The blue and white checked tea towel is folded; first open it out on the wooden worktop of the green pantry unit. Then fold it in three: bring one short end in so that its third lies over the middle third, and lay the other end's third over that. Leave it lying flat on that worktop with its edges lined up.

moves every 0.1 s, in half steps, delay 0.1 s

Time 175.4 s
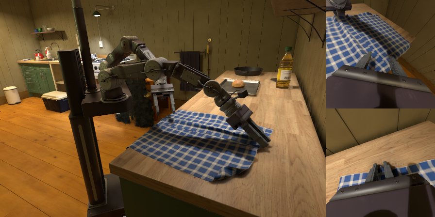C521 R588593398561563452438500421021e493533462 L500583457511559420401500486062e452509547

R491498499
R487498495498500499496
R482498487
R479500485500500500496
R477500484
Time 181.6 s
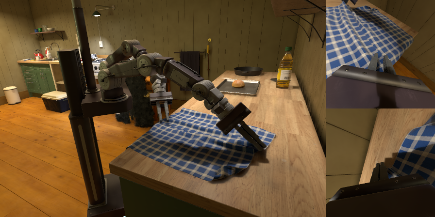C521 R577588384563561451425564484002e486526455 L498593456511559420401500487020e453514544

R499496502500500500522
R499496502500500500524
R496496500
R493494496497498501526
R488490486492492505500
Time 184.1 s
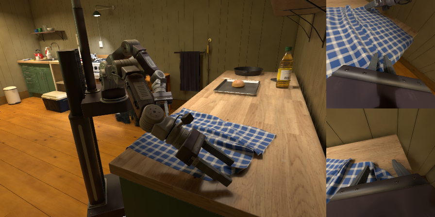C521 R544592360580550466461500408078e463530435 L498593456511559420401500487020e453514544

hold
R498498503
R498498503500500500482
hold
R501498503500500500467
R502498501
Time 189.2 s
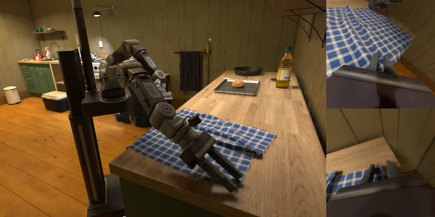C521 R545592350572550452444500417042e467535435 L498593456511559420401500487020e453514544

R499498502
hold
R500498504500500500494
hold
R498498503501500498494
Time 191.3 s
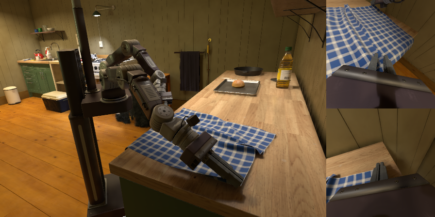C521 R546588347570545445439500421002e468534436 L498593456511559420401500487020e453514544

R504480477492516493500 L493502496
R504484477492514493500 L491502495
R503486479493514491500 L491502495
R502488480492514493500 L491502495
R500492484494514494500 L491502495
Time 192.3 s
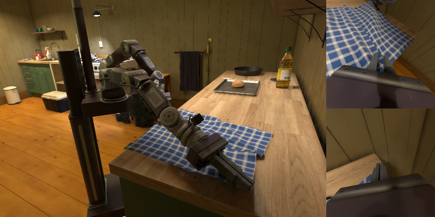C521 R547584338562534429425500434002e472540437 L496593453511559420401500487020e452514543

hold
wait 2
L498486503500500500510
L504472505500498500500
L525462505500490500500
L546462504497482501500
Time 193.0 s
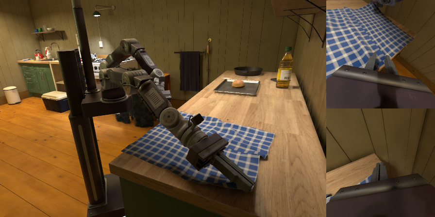C521 R547584338562534429425500434002e472540437 L498589454513559420401500484030e451512544

L569470506494476499500
L585480506492472498500
L594490507492468498500
L596496506493468496500
L595502508493468496500
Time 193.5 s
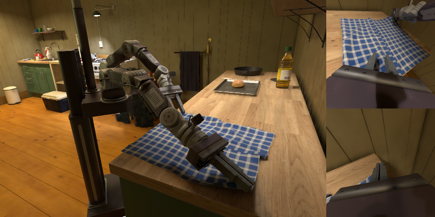C521 R547584338562534429425500434002e472540437 L521584455534554423409500459030e455517544

L594506507493470496500
L586514507493472496500
L576522506496474495500
L558526504498480496500
L537524504498486496500
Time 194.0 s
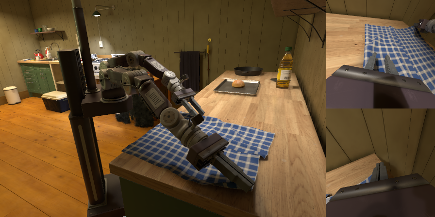C521 R547584338562534429425500434002e472540437 L542589456552550431420500440030e460533542

L519520504
L503516502498498499500
hold
L496502502
hold
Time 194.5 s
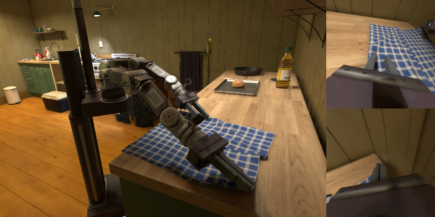C521 R547584338562534429425500434002e472540437 L545593456555549432422500437030e461539541

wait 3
L495500504
L495502504
L495502504
L495504504
hold
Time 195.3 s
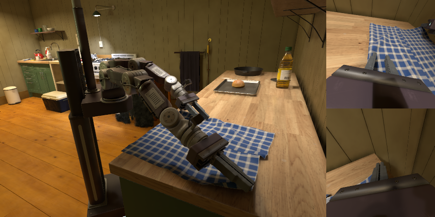C521 R547584338562534429425500434002e472540437 L545593456555549432422500437030e461540541

hold
R499498509502498501500 L498504508
R502498515 L501504514
R509496524503496502500 L506504525
R514494532503494502500 L509504531
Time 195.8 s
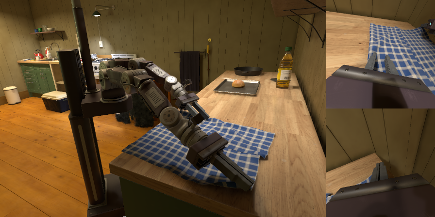C521 R548584340563535430426500433002e472538438 L546593457555548432422500437030e462539542

R515494537502494504500 L513504536
R514494539504494505500 L514504539
R516494540505494503500 L514504539
R516494540505494503500 L514504539
R515494537502494504500 L512504538
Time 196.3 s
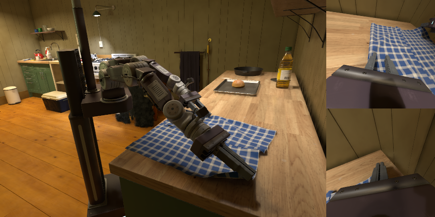C521 R553583348565539435430500429002e474531441 L550593465555548432422500437030e465536547

R513494533502496504500 L512504535
R511496528503496502500 L510504529
R509496524502496501500 L507504523
L502504515
hold
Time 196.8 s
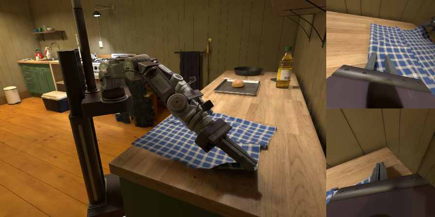C521 R556582355567542439432500426002e475527443 L553593471555548432422500437030e466536550

R498498503
R498498503500500500500
hold
hold
L494488506502498501500
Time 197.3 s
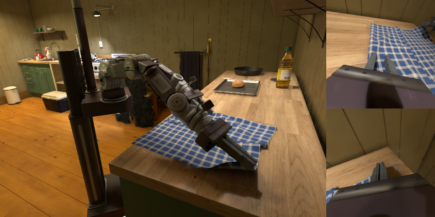C521 R556582355567542439433500426002e475527443 L554593471555548432422500437030e466535550

L487470511503498502500
L466460522507506504500
L442462535510512506500
L426474547510516506500
L419490550509518508500
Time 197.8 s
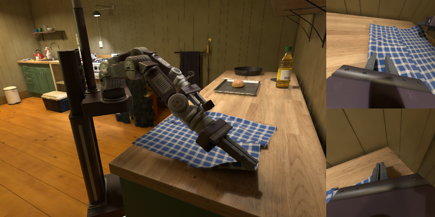C521 R557582355567542439433500426002e475527443 L546586476550554432419501441030e462518554

L423508547509518508500
L433520539510518506500
L449528528509514505500
L465530519507510504500
L479526511
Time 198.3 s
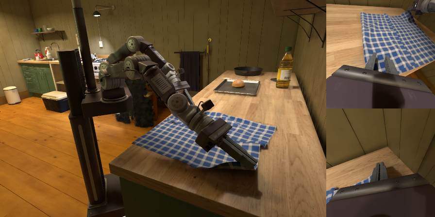C521 R556582355567542439433500426002e475527443 L530590486538561430412501453030e460509558

L491520507
L496512502
hold
L496500502
hold
hold
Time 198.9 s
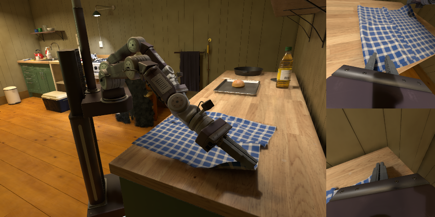C521 R556582355567542439433500426002e475527443 L528593487536562430411500454030e460510558

hold
hold
L497502501
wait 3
R496498507 L499502506
R492498509 L503502511
R489498514 L506502517
R487498518 L508502521
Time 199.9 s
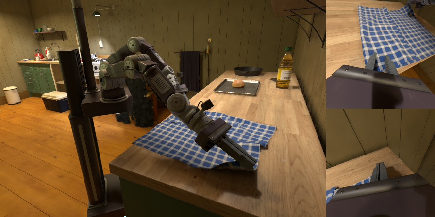C521 R556582356567542439433500426002e474525443 L529593488536562430411500454030e461510559

R489498519 L508502521
R490498517 L508502519
R492498514 L507502516
R494498510 L504502512
L502502508
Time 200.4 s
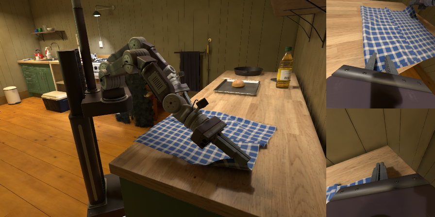C521 R553582360567542439432500426002e473521445 L531593492536562430411500454030e462511561

hold
hold
hold
L493480503496502507500
L486460501490504513500
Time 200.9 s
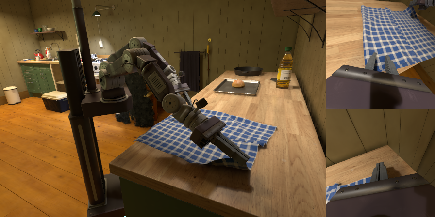C521 R553582360567542439433500426002e473521445 L531592493535562429411498455030e462510562

L470452487485506517500
L455458471483506520503
L438466451482506522500
L430474437481506524504
L428486434483506525500
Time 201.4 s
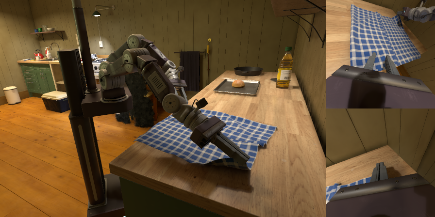C521 R553582360567542439432500426002e473521445 L519583483520555419412475461034e459507561

L429494435483506525500
L431498436482508526500
L429498435484510527500
L429500435485510529503
L429500435485508529504
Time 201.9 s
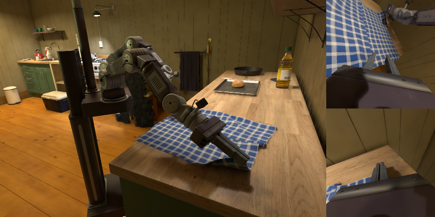C521 R553582360567542439432500426002e473521445 L500582465501546411419448472037e458511553

L431500436486504531500
L434502439488500532500
L434506442488496535500
L435512445488494535500
L438522447490494536503
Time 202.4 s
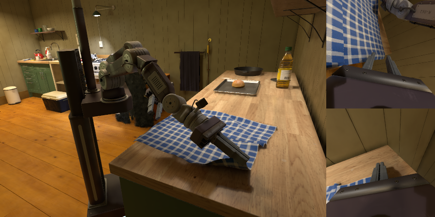C521 R553582360567542439432500426002e473520445 L483584448490534407439423479038e455518543

L442528449490494536504
L447532452492494537500
L454532456492492537500
L464530460493492535500
L472528465494492534500
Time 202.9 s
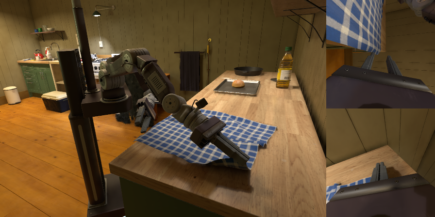C521 R553582360567542439432500426002e473520445 L470592435486523404470406482042e451530534

L477526468497492533503
L480522467496492530504
L485516463497492524500
L490510462500494519500
L495504474501496510500
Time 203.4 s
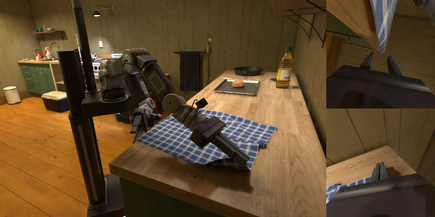C521 R553582360567542439432500426002e473520445 L465598424487517402496402483046e448542529

hold
hold
hold
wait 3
L501498503
hold
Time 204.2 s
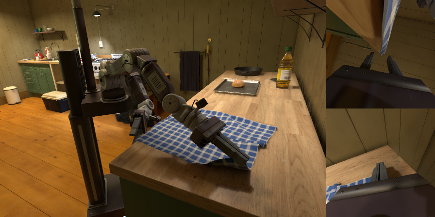C521 R553582360567542439433500426002e473520445 L466598423488518402498402483046e447543528

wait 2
L497496493499500502496
L497492486499498502500
L497494486
L497494489500500500496
hold
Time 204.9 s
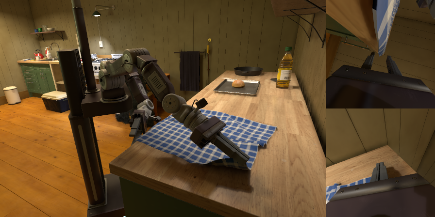C521 R553582360567542439433500426002e473520445 L465597420488517402498401483038e446545527

L499498502500500500496
hold
L499498502498500499496
hold
L498498503500500500496
